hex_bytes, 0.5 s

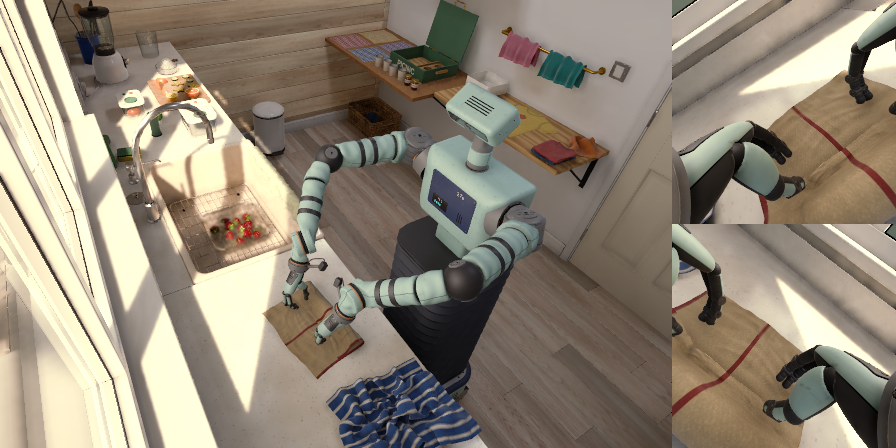R -48 1108 860, 35 94 -1, -75 28 -60, 27, tips 13 20 104, 17 59 105, 4 59 106. L 37 1107 749, 8 94 34, 75 -28 60, 28, tips 13 -19 105, 18 -59 105, 4 -60 105. Base. Camera 2063, 4 67 74, 100 -6 0

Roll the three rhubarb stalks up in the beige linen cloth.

7E3A8077259173E7A0A9980080080080080080080080080076A5A7766A7974883FA70800800800800800800800800800800800800
